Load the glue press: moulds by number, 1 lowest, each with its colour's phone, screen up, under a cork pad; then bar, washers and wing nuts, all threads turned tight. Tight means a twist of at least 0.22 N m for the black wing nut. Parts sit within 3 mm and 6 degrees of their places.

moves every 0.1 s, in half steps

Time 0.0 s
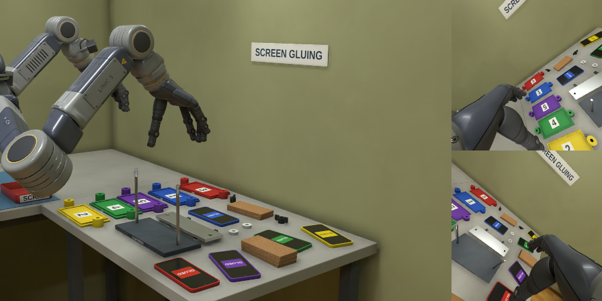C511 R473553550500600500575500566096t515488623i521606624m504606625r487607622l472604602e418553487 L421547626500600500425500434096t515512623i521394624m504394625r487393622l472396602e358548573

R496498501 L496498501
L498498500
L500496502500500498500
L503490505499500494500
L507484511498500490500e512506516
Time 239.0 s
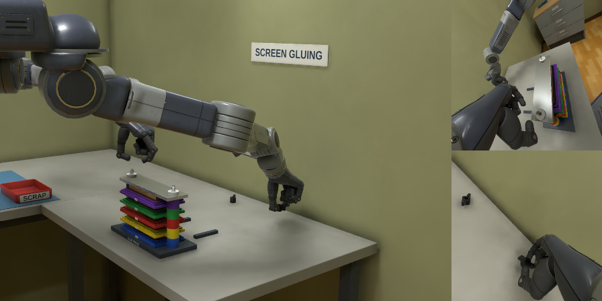C511 R538612608500600500562500578005t518533606i518560608m506544564r490542557l478541552e502540513 L446579600500600500407500536019t517477606i517430608m506456574r490459566l478461559e354526648

R442454446500476500500t500504498i501494497m500501499l500501500e524480420 L556516563500484500500i500502499l501500500
R436446441500474500500t500505498e519476417 L565522567500484500500t500495498i500505498m500500498r500500498l501499498
R432446440500474500500t500506497i501493496r500501499e514474421 L569528566500482500500t499501500i500501500m500499500r500500501l501500500
R432446440500474500500t500507497i501492496l500500499e508472424 L571532563501482498500t500498499i501504499m500500499r500500499l500500499
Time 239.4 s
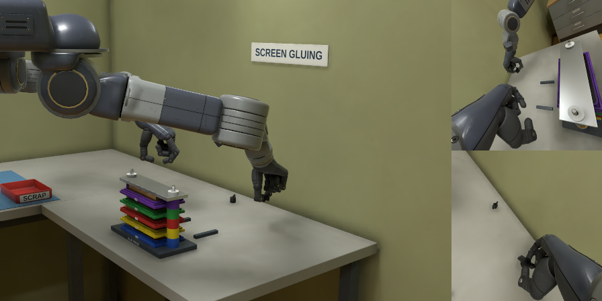C511 R525601596501600501547499588005t518533606i518560608m506545563r490543556l478542551e507534495 L459584614499600499403500524012t517473605i518434606m506456573r490459565l479461558e361529649

R432448440499472502500t501508496i502491495 L570534561501482498500t500500501i500499501m500500501r500500501l500500502
R432446440499470502500 L570534561502482500500t500498500i500502500l500500501
R432446440499470502500t501509496i502490495e497474437 L570534559502480500500t500500501i499498501m500500501r500500501e563514495
R431444443500472502500e494470440 L570532561502480500500e562512493
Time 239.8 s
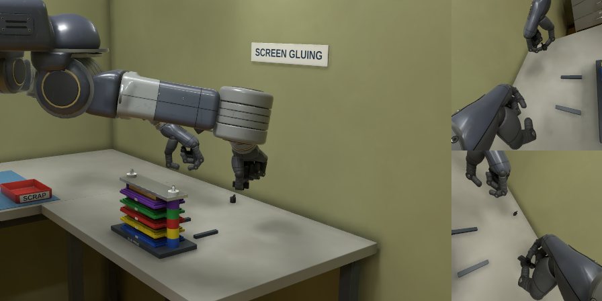C511 R511590583500600500527500596005t518533606i518560608m506545563r490543556l478542551e507529479 L475591628499600499400500510012t517472606i518435607m506457574r490459566l479461560e373533648

R433444442500472500500e490472441 L571532563501482498500e563516489
R432444440500472500500e486474444 L571530563501482498500e562518485
R433444442499472502500e485476446 L569528564502482500500e570516481
R433446442499474502500e482478449 L570528561501482498500e574516476
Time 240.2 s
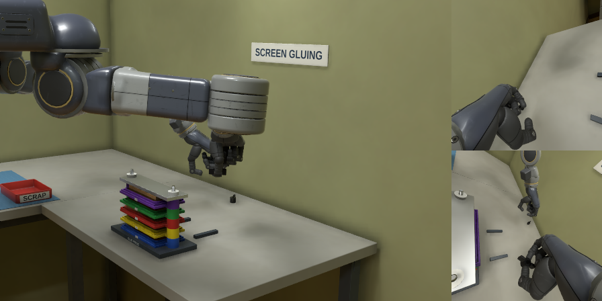C511 R496578570500600500507500600005t518533606i518560608m506545563r490543556l478542551e504523466 L491599642499600500400499496013t517472606i517433607m506457574r490460566l479461560e388536645

R433448442500474500500e480482451 L572528561501482498500e579516469
R435454446500472500500e479488456 L567532558501482498500e583520461
R443464452499472502500e481496465 L560536551502482500500e581520454
R461484468500476502500e489506478 L541540535502484500500e561518456
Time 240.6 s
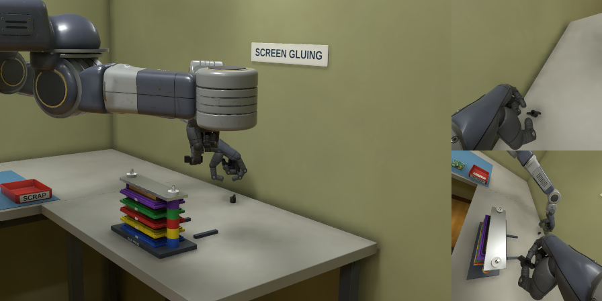C511 R483569558500600500487500599005t518533606i518560608m506545563r490543556l478542551e499520456 L505606655499600500401499483013t517472606i517433607m506457574r490460566l479461560e404540638

R477504483500480502500 L523540519501488498500e543518467
R488516493500488502500 L508534508501492498500
R496522499500496500500 L500526502
R498516500 L498514499
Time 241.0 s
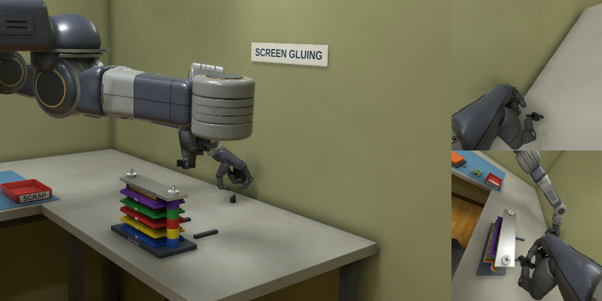C511 R481572556500600500478499598005t518533606i518560608m506545563r490543556l478542551e498523454 L509614658500600500403500477013t517472606i517433607m506457574r490460566l479461560e410543633

L498504499
L498498499
hold
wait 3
R496500501
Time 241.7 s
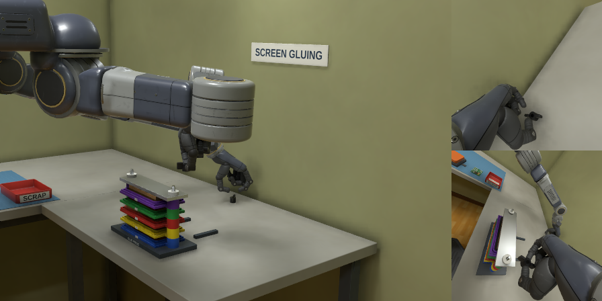C511 R481573556500600500478500598005t518533606i518560608m506545563r490543556l478542551e498523454 L509615657500600500403500477013t517472606i517433607m506457574r490460566l479461560e410544632

L496496499
hold
R498498500
hold
hold
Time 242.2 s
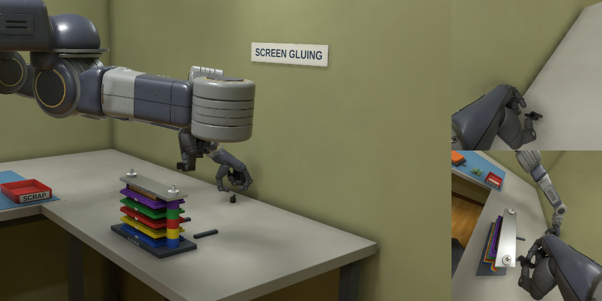C511 R480573556500600500478500598005t518533606i518560608m506545563r490543556l478542551e498523454 L509615658500600500403500477013t517472606i517433607m506457574r490460566l479461560e410544633

L496512499
L494526499500498500500
L493530498
L496524499t500496500i500504500
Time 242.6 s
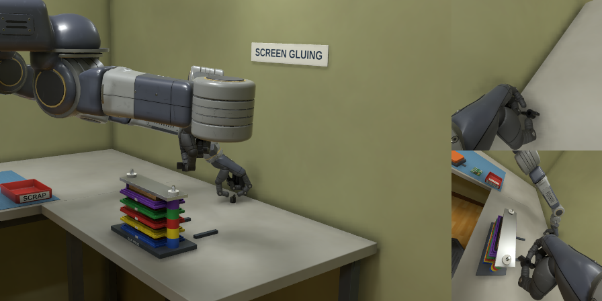C511 R480573556500600500478500598005t518533606i518560608m506545563r490543556l478542551e498523454 L508619658500600500403500476013t517472606i517433607m506457574r490460566l479461560e411546631

L498516499t501495500i501505500
hold
L496502499t500498500i500505500
Lt500499500i500505500
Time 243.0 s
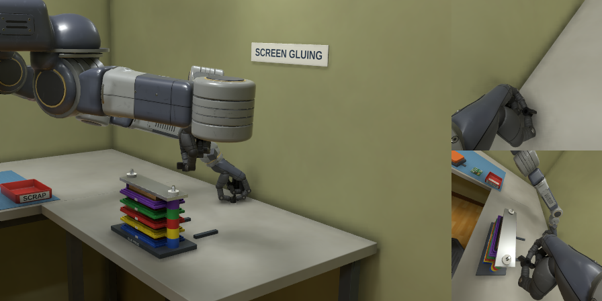C511 R480573556500600500478500598005t518533606i518560608m506545563r490543556l478542551e498523454 L508622658500600500403500476006t518468606i518438608m506457574r490460566l479461560e412547630

Lt500503500i500501500
Lt500499498i500502498m500500499r500500499l500500499
L498498499t501494497i501505497m500500497r500500497l501500497
Lt501491496i501507496
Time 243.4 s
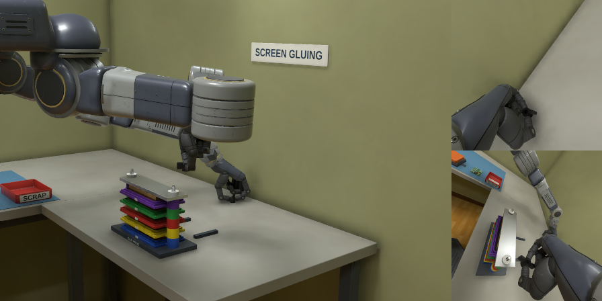C511 R480573556500600500478500598005t518533606i518560608m506545563r490543556l478542551e498523454 L508622658500600500403500476005t518468605i518440607m506457573r490460565l479461559e412547630

L497492497t501493497m500500497r500500497
L497486497t501492497i502508497m500500497r500500497l501500497
L496480499m500500497
L498474499t500492497i501509497m500500497r500500497
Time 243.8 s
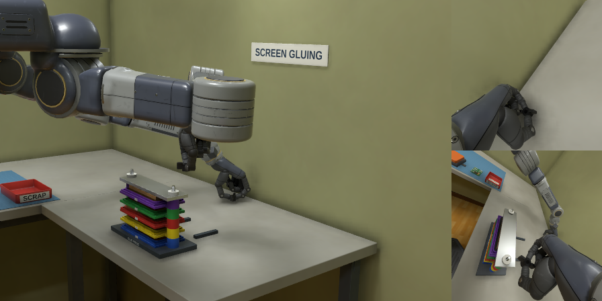C511 R480573556500600500478500598005t518533606i518560608m506545563r490543556l478542551e498523454 L508620657500600500403500476004t518467606i519440608m507457569r490460561l479461555e411546631

L498470499i501509496m500500497r500500497l500500498
L496470499
L496480499i502509495m500500497r500499497l500499498
L498490499
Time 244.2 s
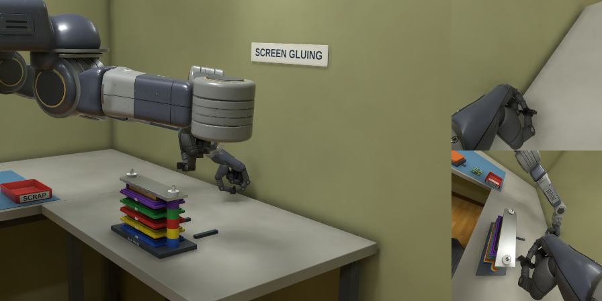C511 R480573556500600500478500598005t518533606i518560608m506545563r490543556l478542551e498523454 L508614658500600500403500476004t518467606i518440608m507457566r490460558l479461553e409544633

hold
Lm500499498r499499499l500499499
hold
hold
R496500499 L484488485r500498499l500499499e483490516
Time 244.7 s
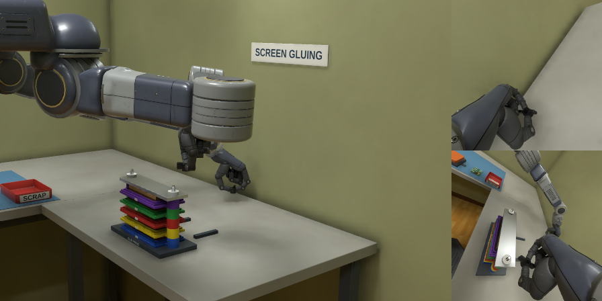C511 R480573556500600500478500598005t518533606i518560608m506545563r490543556l478542551e498523454 L508614657500600500403500476004t518467606i519440608m507456563r490458556l478459551e409544633

R494502499 L468476471500504500500e458482533
R492502500 L448464455500506500500e439476544
R490504500 L435456442500506500500e428472544
R490504500 L427452435498508500500e427470538
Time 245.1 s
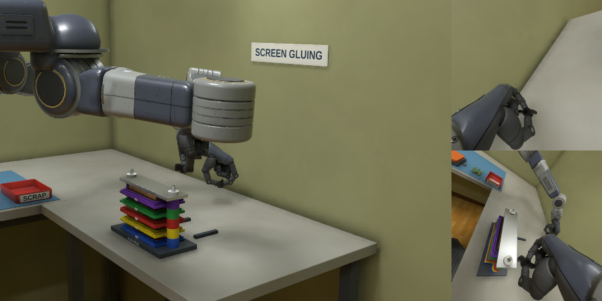C511 R479574556500600500478500598005t518533606i518560608m506545563r490543556l478542551e498524454 L497606647500600501402500480004t518467606i519440608m507456563r490457556l478458550e396538642

R492504500 L426452433498508500500e433468530
R492506500 L428452433498508500500
R492506502 L430452432498508500500
R492504502 L431450434500508502500
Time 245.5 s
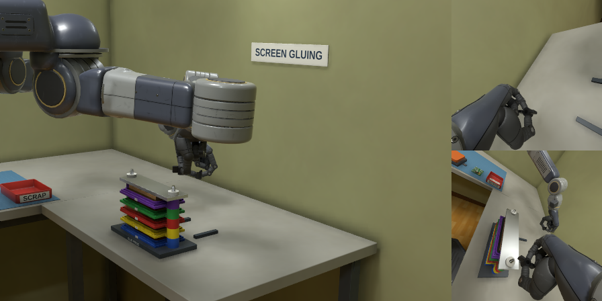C511 R478575557500600500478500598005t518533606i518560608m506545563r490543556l478542551e499524455 L481596632501600500401501486004t518467606i519440608m507456563r490457556l478458550e381532648

R492504500 L431450434500510502500e451468512
R491506498 L431450434498510500500e453466509
R492506500 L428450433498508500500
R492504500 L428450433500508502500
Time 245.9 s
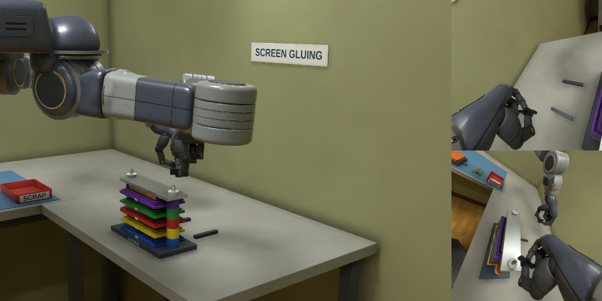C511 R476576557500600500478500598005t518533606i518560608m506545563r490543556l478542551e499525455 L466585618501600500400501492004t518467606i519440608m507456563r490457556l478458550e370526649

R490504500 L431450434500508502500
R492504500 L431452434498508500500e465472498
R492504500 L430456432498510500500e467470498
R492506500 L434464438500510500500e468474497
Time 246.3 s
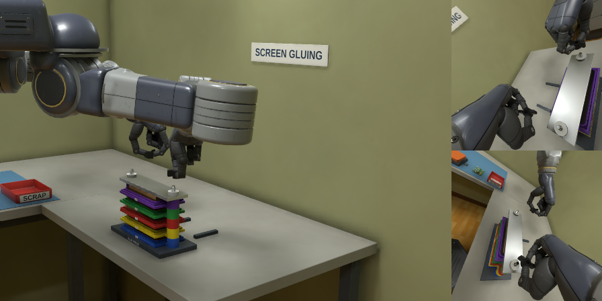C511 R475578557500600500478500598005t518533606i518560608m506545563r490543556l478542551e499525456 L451575604501600500400501499004t518467606i519440608m507456563r490457556l478458550e361520649

R492506500 L442476446500508502500
R494504499 L457496459499506502500
R494504499 L473516474498506500500
R494504499 L487526487
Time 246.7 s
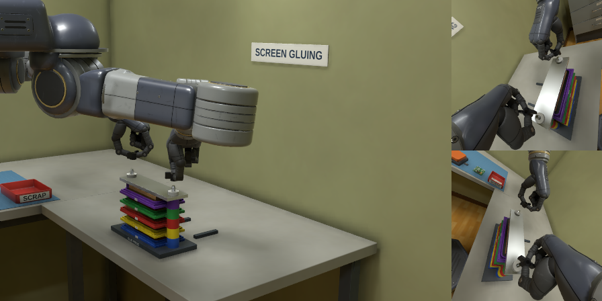C511 R474579557500600500478500598005t518533606i518560608m506545563r490543556l478542551e499526456 L443576596500600500400500503004t518467606i519440608m507456563r490457556l478458550e357520649

L495526495500502500500
L498516499
hold
R498500499
hold
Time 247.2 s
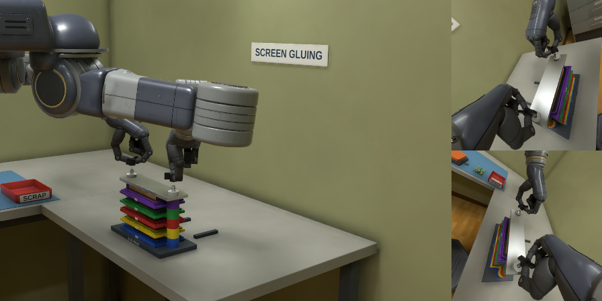C511 R473579557500600500478500598005t518533606i518560608m506545563r490543556l478542551e499526457 L443579596500600500400500504004t518467606i519440608m507456563r490457556l478458550e356523649

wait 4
L500500500
hold
L498500499
L498500499
hold
L498500499
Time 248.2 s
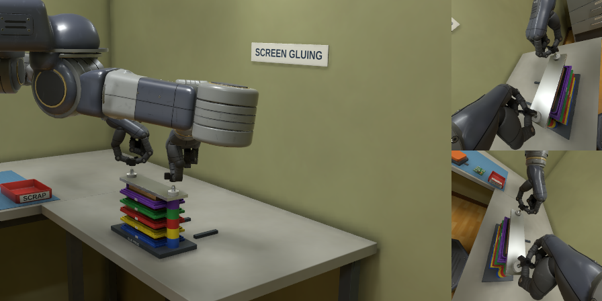C511 R473579557500600500478500598005t518533606i518560608m506545563r490543556l478542551e499526457 L443579596500600500400500504004t518467606i519440608m507456563r490457556l478458550e356523649

R498506499 L497508497
R498514499 L495514497
R498516499 L495514497
R498514499 L498514499
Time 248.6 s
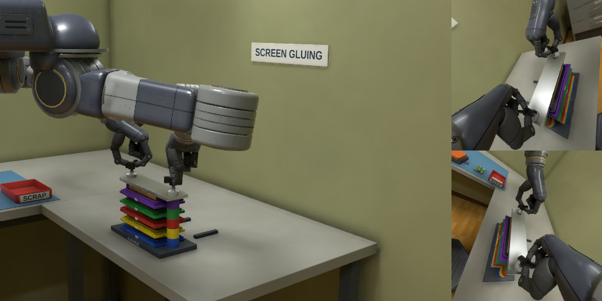C511 R473582557500600500478500598005t518533606i518560608m506545563r490543556l478542551e499527457 L442582596500600500400500504004t518467606i519440608m507456563r490457556l478458550e356525648

R498512499 L498514499
R498512499500504500500 L498512499500506500500t501493497i501508495m500499500
R498508499498528500500e494532501 L498506499500530502500t501497499i501506497e495472503
R497502497498556500500e493544504 L497504497500556502500t501496499e498428500
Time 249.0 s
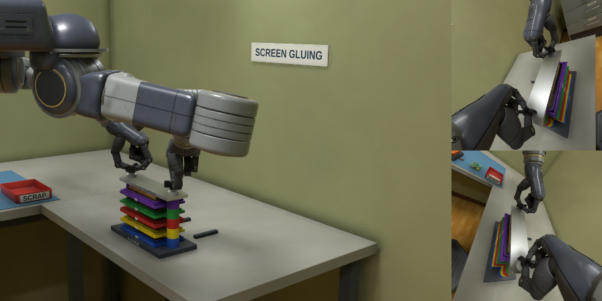C511 R473584557500600500486500599005t517533606i518560608m506545563r490543556l478542551e498531456 L443584596500600500401500513005t518467606i518440607m507455563r490457556l478458550e355524648

R499502496500566500500 L497504497500566500500t500495498i501507497
R499502496500566498500 L500502498500564500500t500494498i501508496
R498502499500562498500 L500502498500560500500t500493497i502509495e505522503
R498500500500540500500 L498500499500540498500t500492497i502510495
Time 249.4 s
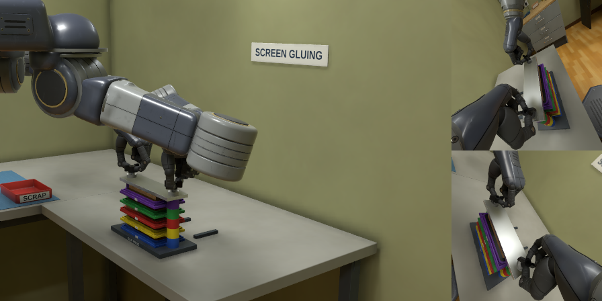C511 R473584556500600500533500594005t517533606i518560608m506545563r490543556l478542551e499540461 L443584596500600500417499556005t519467606i518440607m507455563r490457556l478458550e356517649

R498502500500516500500
hold
hold
L496502501500472502500
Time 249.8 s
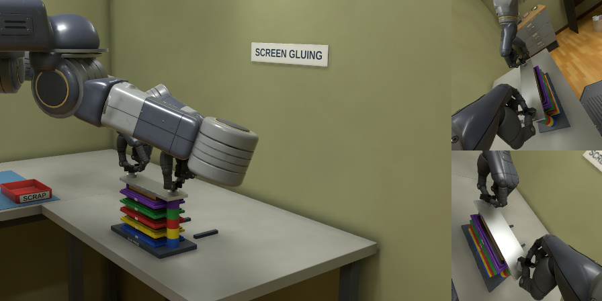C511 R473584556500600500540500592005t516533606i518560608m506545563r490543556l478542551e499541462 L443584595500600500421500562005t519467606i518440608m507455563r490457556l478458550e356519649

L494502501500446502500e493490498
L494502499500432500500e483552496
L494502501500424500500e493580498
L495498503500434500500
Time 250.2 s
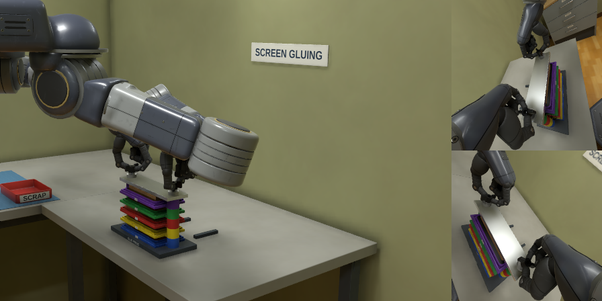C511 R473584556500600500540500592005t516533606i518560608m506545563r490543556l478542551e499541462 L443584595500600500402500520005t517467606i518440607m507455563r490457556l478458550e354526648

L499492502500464500500
L500486500
L500484500
Rt504509497i502490495 L500484500
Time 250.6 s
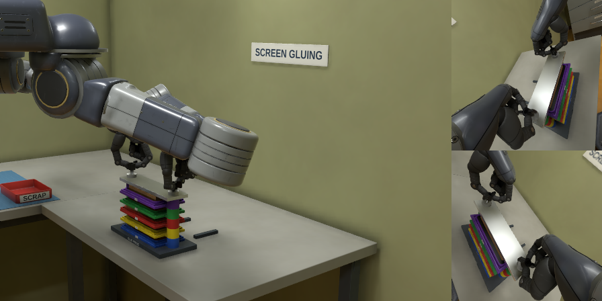C511 R473584556500600500540500592005t516533606i518560608m506545563r490543556l478542551e499541462 L443582596500600500400500504005t518467606i518440608m507455563r490457556l478458550e356528648

L500484500
L500488500
L498494500
hold
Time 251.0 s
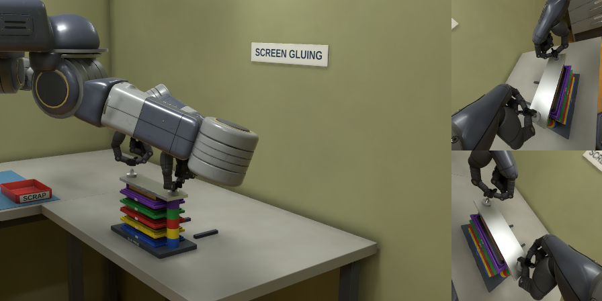C511 R473584556500600500540500592005t517532607i519559608m506545563r490543556l478542551e499541462 L443579596499600500400499504005t518467606i518440608m507455563r490457556l478458550e357526648

L498498500
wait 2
R498500500t502507497i501492496
R498498500t501503499i500497499
R498494500t500499500i500501500
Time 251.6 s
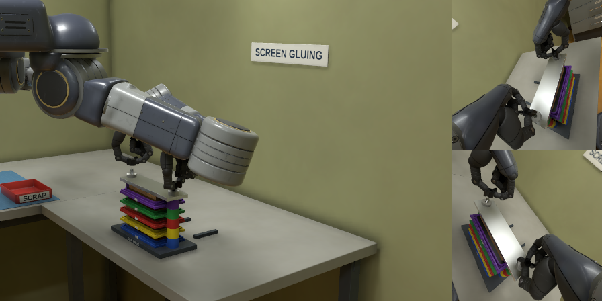C511 R473584556500600500540500592005t517532607i518559608m506545563r490543556l478542551e499541462 L443579596499600500400499504005t518467606i518440608m507455563r490457556l478458550e356526648

R498488500500498500500t500498500i500502500
R497482495500488500500t500496501i500504500
R497480488500476500500t500496501i500504500
R496484484500470500500t499490500i498512499m500499504r500499502l500499501
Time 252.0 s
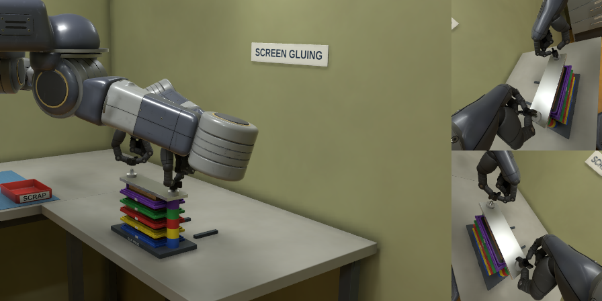C511 R473581556500600500531500595011t517528608i518563608m506545563r490543556l478542551e498538459 L443579596499600500400499504005t518467606i518440608m507455563r490457556l478458550e356526648

R496488483500470500500t498484504i497519504m500498507r500498506l501498505e489468462
R498490482500470500500t498482510i497521511m500498507r500498504l501498504
R498492484500470500500t497487510i498514511m500500506r500499507l501499506
R498492484500470500500m500500504r500499505
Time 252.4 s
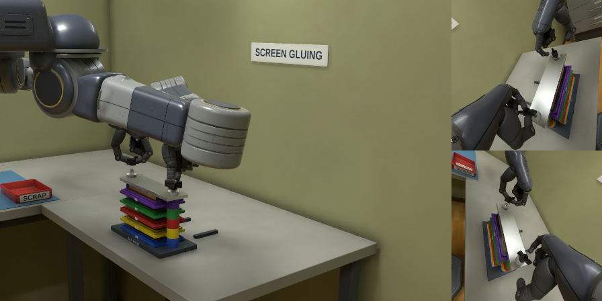C511 R473579552500600500508500600040t515510617i515586618m506543571r490541561l478540555e496532452 L443579596499600500400500504005t518467606i518440608m507455563r490457556l478458550e356526648

R498492484500470500500t498498502m500500503r500499505l500500504
R496490484502470500500m500500502r500500502
R496490484502470500500t501500500r500500501
R498492484500470500500t502500500
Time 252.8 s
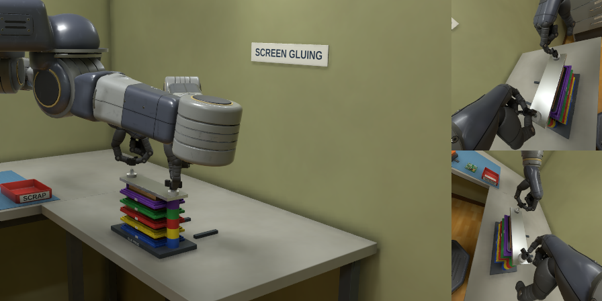C511 R472577549500600501486500599042t513508619i515587620m506544574r490540566l478540559e493530447 L443579596499600500400499504005t518467606i518440608m507455563r490457556l478458550e356526648

R498492484500468500500
R496492484500468500500e497498497
R497492486500472500500
R498496490498484500500
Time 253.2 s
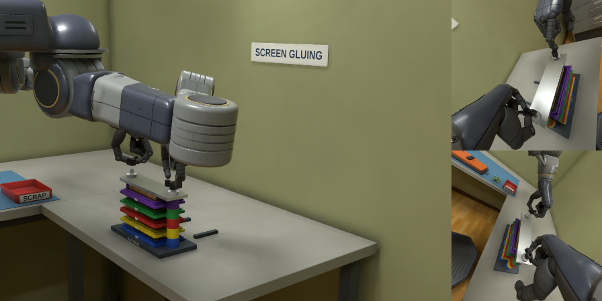C511 R472575546500600500464500593042t515508619i515587620m506544574r490540566l478540559e492530445 L443579596499600500400499504005t518467606i518440608m507455563r490457556l478458550e356526648

hold
R498500499500498500500
hold
hold
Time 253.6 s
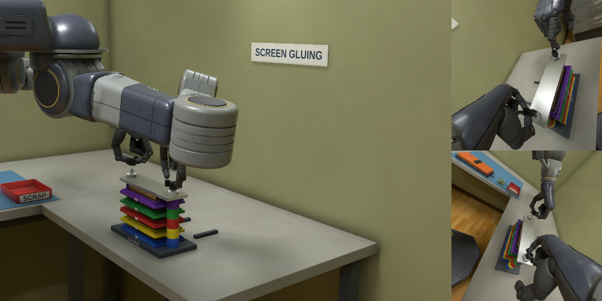C511 R472575545500600500461500592042t515508619i515587620m506544574r490540566l478540559e492531446 L443579596499600500400499504005t518467606i518440608m507455563r490457556l478458550e356526648

L498480499
L500462500
L508460506500498498500
L519468518500494500500
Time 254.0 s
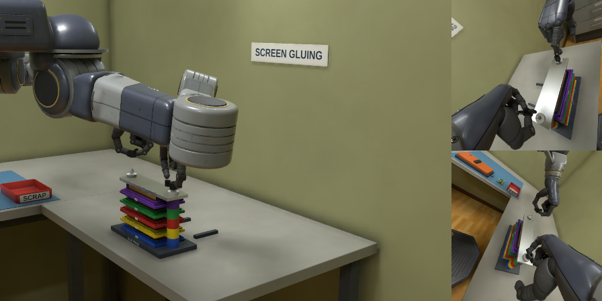C511 R472575545500600500461500592042t515508619i515587620m506544574r490540566l478540559e492531446 L444573597500600500400500503005t518467606i518440608m507455563r490457556l478458550e357523649

L538486536500492500500e517484504
L556504552500492500500
L566522562500492500500
L572534567500492500500
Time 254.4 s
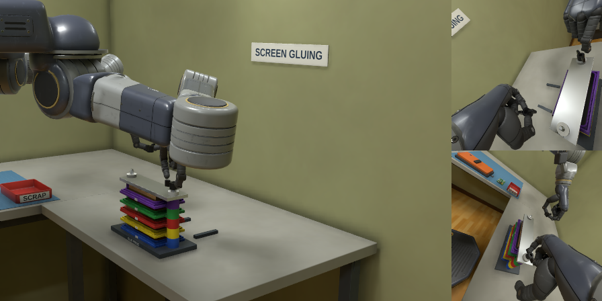C511 R472575545500600500461500592042t515508619i515587620m506544574r490540566l478540559e492531446 L455573607499600500400499497005t518467606i518440608m507455563r490457556l478458550e362523649

L572544569501492498500e537522501
R498498499 L570550568501492498500
L567554566502492500500
L567558564500492500500
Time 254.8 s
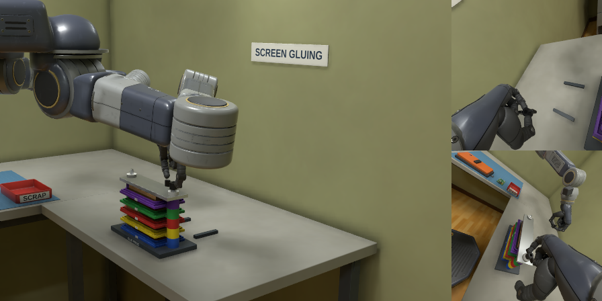C511 R472575545500600500461500592042t515508619i515587620m506544574r490540566l478540559e492531446 L469583621499600500400499492005t518467606i518440608m507455563r490457556l478458550e372529649

L567560564500492498500e549532490
L566562562501492498500e552530487
L566562562501490498500e558530484
L566562562501490498500e561534479
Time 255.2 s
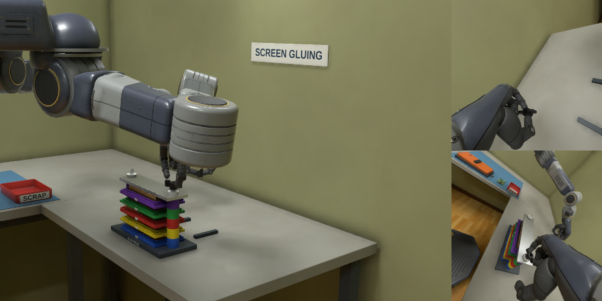C511 R472575545500600500461500592042t515508619i515587620m506544574r490540566l478540559e491530446 L486598636499600499401499485005t518467606i518440608m507455563r490457556l478458550e383535647

L567558564502492500500e568532473
L567556564502492500500e574532466
L566554562501492498500e580530458
L561550557501492498500
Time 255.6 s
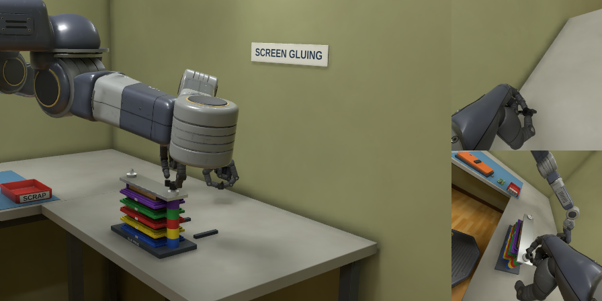C511 R472575545500600500461500592042t515508619i515587620m506544574r490540566l478540559e491530446 L501610651499600499402499479005t518467606i518440608m507455563r490457556l478458550e399542639

L545538543501494498500
L529526526501496498500
L513512513
hold
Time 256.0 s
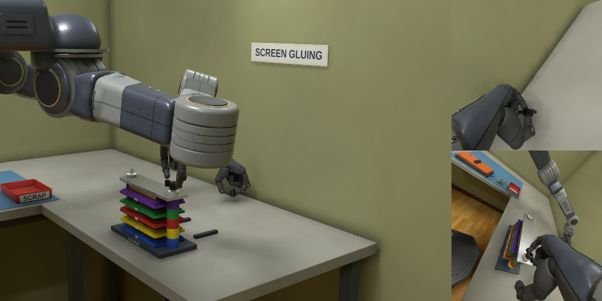C511 R472575545500600500461500592042t515508619i515587620m506544574r490540566l478540559e491530445 L508617657500600500403500476005t518467606i518440608m507455563r490457556l478458550e410545632

hold
hold
hold
hold
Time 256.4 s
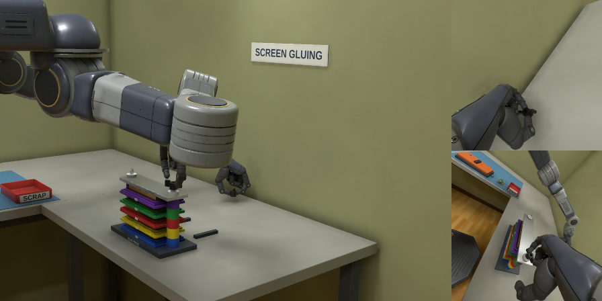C511 R472575545500600500461500592042t515508619i515587620m506544574r490540566l478540559e491530445 L509617658500600500403500476005t518467606i518440608m507455563r490457556l478458550e410546632

L496508499e502510500
L496518499t501494498i501507496e507516494
L498520499t500498499i500503499
L498516499t500501500i500499500
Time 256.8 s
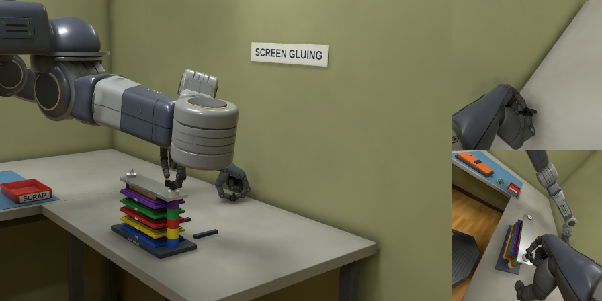C511 R472575545500600500461500592042t515508619i515587620m506544574r490540566l478540559e492531446 L508621658500600500403500476005t518467606i518440608m507455563r490457556l478458550e411548631

L496510499t500502500i500498500
Lt500504501i500497500
Lt500505500i500496500
Lt499504500i499495500m500501505r500502504l500501503
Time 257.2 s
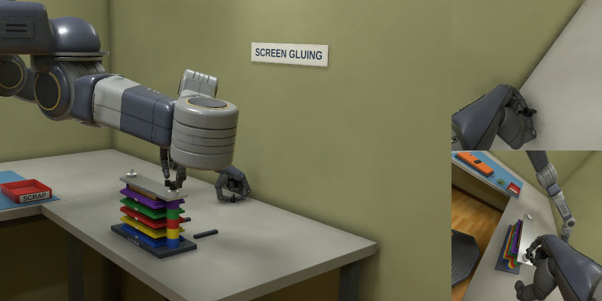C511 R472575545500600500461500592042t515508619i515587620m506544574r490540566l478540559e492531446 L508622658500600500403500476012t518472607i518436608m507455563r490457556l478458551e411549630

L498490499m500502507r500501503
L498482499m500502507r500502507l501502506
L498472499m500500506r500500504l500501503
L498464499m500500505r500501503
